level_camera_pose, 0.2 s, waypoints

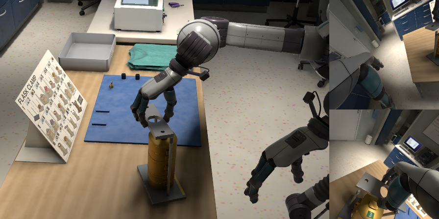R -2 732 1080, -3 100 0, -96 -3 -29, 52, tips 22 20 153, 34 92 154, 9 93 155. L 301 698 757, -1 100 0, 91 1 41, 119, tips 22 14 152, 30 -130 154, 6 -130 154. Base. Camera 1019, 2 54 84, 100 -4 0
R499683520497600500404497471052t500500500i500500500m500500500 L575674439499600500591501541119t500500500i500500500m500500500 B500500500

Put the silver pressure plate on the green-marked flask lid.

R501682520497600500404497471037t502536491i498483496m500482494
